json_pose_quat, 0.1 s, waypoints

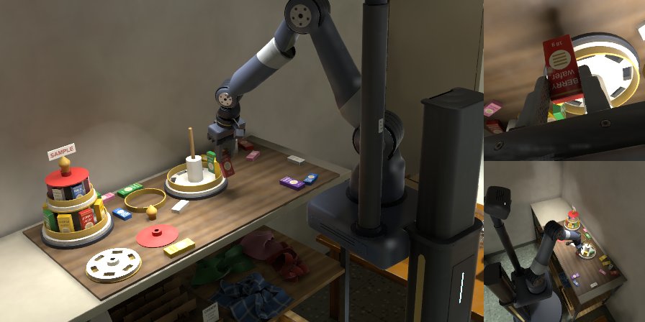R 494 208 142, 25 0 -97, -10 99 -2, 35. Base. Camera -925 1080 890, 76 -50 -42, -57 -82 -6
{"arm": {"position": [0.494, 0.208, 0.142], "rotation": [0.127, -0.051, 0.991, -0.005], "gripper": 0.035}, "base": [0.000, 0.000, 0.000]}

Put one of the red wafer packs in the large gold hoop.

{"arm": {"position": [0.539, 0.245, 0.128], "rotation": [0.244, -0.069, 0.967, -0.017], "gripper": 0.030}}
